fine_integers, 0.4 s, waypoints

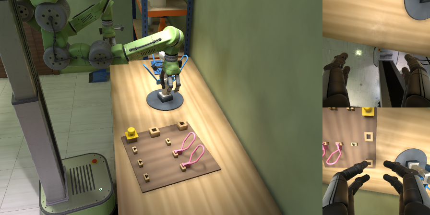R 526 -291 1034, -2 0 -100, -7 100 0, 35, tips 19 -26 146, 18 25 146, -18 25 146, -18 -24 146. L 340 187 1045, 0 0 -100, 0 -100 0, 126, tips 18 74 147, 18 -74 147, -18 -74 147, -18 74 147. Base. Camera 102 -1337 1737, 28 76 -59, 94 -33 1
52552,-29097,103415,1152,-31232,-17,3455,1874,-2591,14640,1842,2464,14586,-1842,2470,14593,-1842,-2446,14598,34043,18709,104549,31406,-1,0,12610,1842,7400,14657,1842,-7408,14653,-1842,-7408,14654,-1842,7407,14654,0,0,0

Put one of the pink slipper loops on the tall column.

49892,-40809,93905,755,-31225,31,3818,1872,-2718,14666,1842,2727,14624,-1842,2743,14626,-1842,-2679,14638,34052,18686,104543,31414,0,-7,12610,1842,7400,14657,1842,-7408,14654,-1842,-7408,14654,-1842,7407,14654,-2,-5,2
